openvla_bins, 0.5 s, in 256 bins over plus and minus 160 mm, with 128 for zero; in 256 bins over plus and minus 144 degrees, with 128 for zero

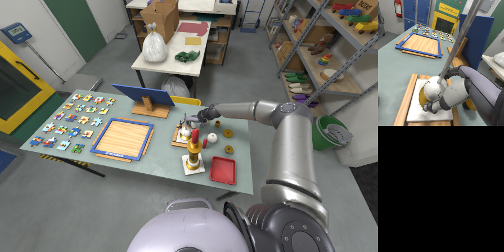R -14 27 715, -30 81 51, -80 -50 33, 68, tips 12 -1 104, 20 80 106, 5 80 105, -8 34 55. Base. Head -5 57. Camera 680, 0 -55 -84

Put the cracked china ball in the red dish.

128 128 128 128 128 128 113 129 139 128 127 122 128 128 121 127 128 128 125 128 128 128 128 128
